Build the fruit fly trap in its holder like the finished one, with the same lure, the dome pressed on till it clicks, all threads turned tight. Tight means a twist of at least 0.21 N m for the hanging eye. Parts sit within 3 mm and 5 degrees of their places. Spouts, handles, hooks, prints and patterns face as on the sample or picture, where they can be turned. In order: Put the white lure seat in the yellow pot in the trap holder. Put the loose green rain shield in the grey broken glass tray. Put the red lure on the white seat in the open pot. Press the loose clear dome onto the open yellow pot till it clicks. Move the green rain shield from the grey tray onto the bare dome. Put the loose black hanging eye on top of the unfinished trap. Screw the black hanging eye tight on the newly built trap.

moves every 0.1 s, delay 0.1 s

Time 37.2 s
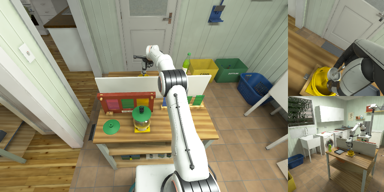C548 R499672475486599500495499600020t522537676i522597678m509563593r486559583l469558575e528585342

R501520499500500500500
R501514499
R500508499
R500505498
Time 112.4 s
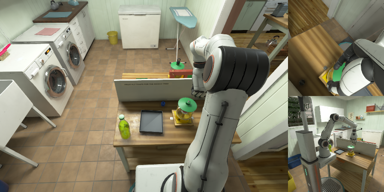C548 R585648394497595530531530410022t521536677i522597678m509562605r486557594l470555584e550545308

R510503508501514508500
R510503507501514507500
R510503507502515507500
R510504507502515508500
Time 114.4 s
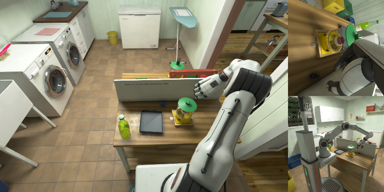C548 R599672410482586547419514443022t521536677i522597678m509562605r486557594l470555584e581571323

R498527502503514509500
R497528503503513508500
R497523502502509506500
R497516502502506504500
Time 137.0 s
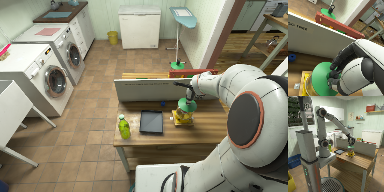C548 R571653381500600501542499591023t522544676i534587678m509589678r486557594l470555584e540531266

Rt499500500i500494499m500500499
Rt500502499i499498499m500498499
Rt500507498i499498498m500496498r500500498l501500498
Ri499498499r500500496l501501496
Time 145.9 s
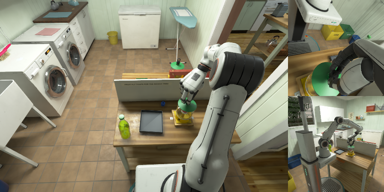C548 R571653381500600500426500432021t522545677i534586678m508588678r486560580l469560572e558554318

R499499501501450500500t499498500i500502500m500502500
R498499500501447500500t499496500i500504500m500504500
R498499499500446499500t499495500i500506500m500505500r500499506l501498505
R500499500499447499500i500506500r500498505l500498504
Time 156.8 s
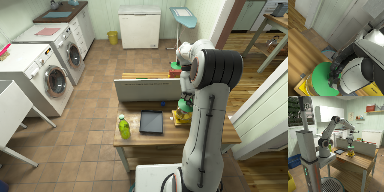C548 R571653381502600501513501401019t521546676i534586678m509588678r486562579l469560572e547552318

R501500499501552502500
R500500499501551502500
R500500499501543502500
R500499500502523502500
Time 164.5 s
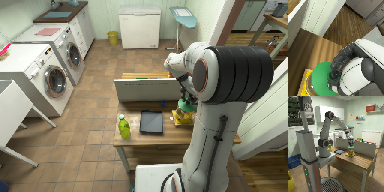C548 R570654381499600500597501476033t521539677i534594678m509594678r486558587l469557580e539538296

R500499500l500500503
Rr500500503l500500503
Rr500501502
Rr500501502
R501499499r500500502
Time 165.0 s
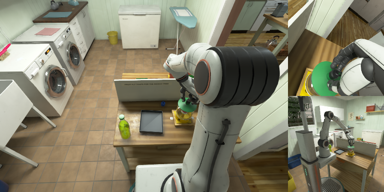C548 R570654381499600501598501479033t521539677i534594678m509594678r486557593l469556585e538537294

hold
Rr500500501
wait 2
R500500499500501500500t501506500i500495500m500494500
R500500499500502500500
Rt500505500i500495500m500494499
R500500500501501500500t500505500i500495500m500494500
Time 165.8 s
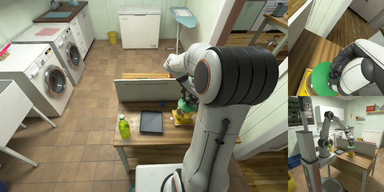C548 R570654381499600500598501478025t521543677i534590678m509590678r486557594l469556585e539537295

Rt500501500i500495500m500494500
Ri500499500m500499500
R500500499t501513496i499495498m499494497r500501498l501500498
Rt503525492i498490496m499489494r500500496l501500496
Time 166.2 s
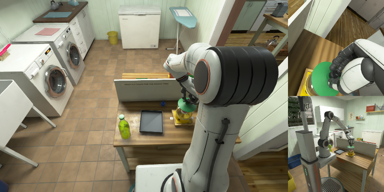C548 R570654381499600501597501477021t521544677i534587678m509587679r486557594l469556585e538537295

Rt504533488i497485495m499485493r500500496
Rt503529490i498487496m500487494r500500496l501501496
R500499499500507500500t504531488i497486495m499485493r500500496l501501496
R501499499500519500500r500500496
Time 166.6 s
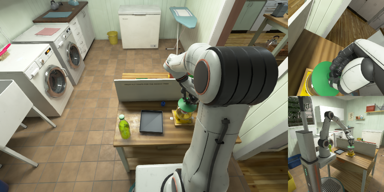C548 R570654381499600501597501476017t521547676i534585678m509586678r486557588l470557579e539537295

R501499500500527500500t504530489r500501496l500501497
R500499500500529500500t507530489m500484493r500501496l500501497
R500499499499529501500
R500499499499529501500t512530489r499501497l500501497
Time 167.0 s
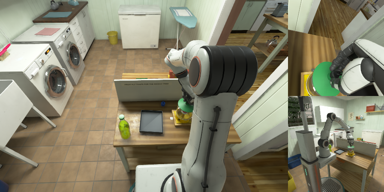C548 R570654381500600501578501437017t514548676i533584677m509588678r487558583l470558575e540543306

R500500499500523501500
R500500498500512500500t514530489i498489496m498481491r499502498l500501498
hold
Rt516531489r500502499
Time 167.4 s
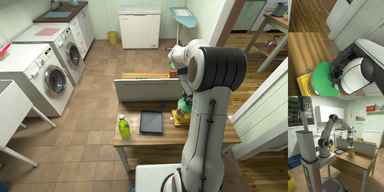C548 R570654381500600501563500422016t513548675i534583677m509589678r486559581l469559573e541546311

hold
R499499499500500501500t509516496i499495498m500490496
R499499499500498501500t499500500i500499500m500499500r500499500
Rt500499500i500501500m500501500
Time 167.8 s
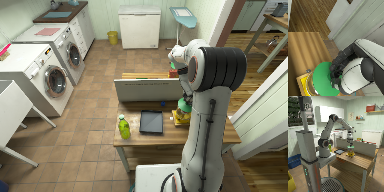C548 R570654382500600500563501423017t513547676i534583677m509589678r486560580l469559572e541546311

R500499498501499500500t501499500i500502500m500501500
R500499498501499500500t502499500i500503500m500502500
R500498498t501498500i500503500m500503500
R500494499t504491500i500510500m500508499r500499505l500498505
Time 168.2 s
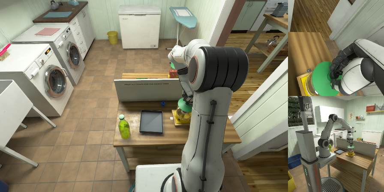C548 R570654381500600501565501424023t513545676i534586677m509591678r486559580l469559572e541545310

R500489499t505489500i500515500m500509499
R500482499t506491501i499514501m500505500l501497505
R501476499i499505501r500499507l501499506
R500471497t503496500i500502500m500503500l501499506
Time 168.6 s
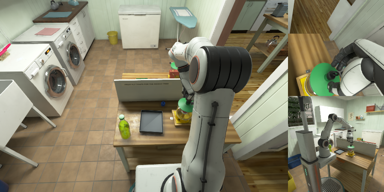C548 R570648381499600501565501424046t519534676i534602678m509600678r486558586l469556578e541544308

R499471493t502491500i500506500m500508500r500499506l501500505
R497469486t501488500i500510500m500512500
R494467478i500508500r500500502
R493466475
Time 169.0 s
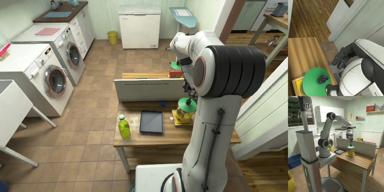C548 R569634377499600502565502424065t521523677i534610678m509610678r486557593l470556584e541540301

R494470476
R495477480
R497485486
R499492493
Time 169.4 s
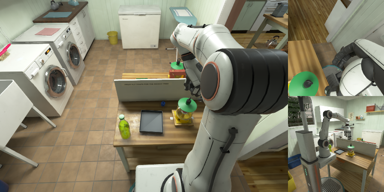C548 R567623368499600502565502424069t521521677i534612678m509612678r486557593l470556584e540535289

R499496497
hold
R500500499
hold
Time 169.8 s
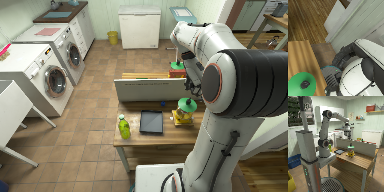C548 R566621367499600501565501424070t521521677i534612678m509612678r486557593l470556584e539535287

hold
hold
hold
hold
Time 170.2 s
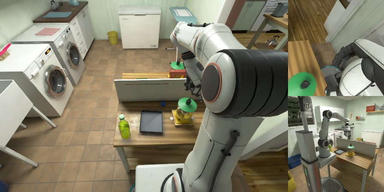C548 R566621367499600501565501424070t521521677i534612678m509612678r486557593l470556584e539535288

hold
hold
hold
hold
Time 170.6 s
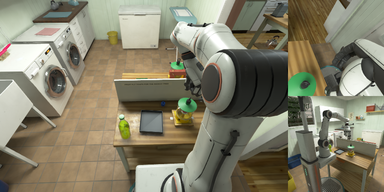C548 R566621367499600501565501424070t521521677i534612678m509612678r486557593l470556584e539535288

done
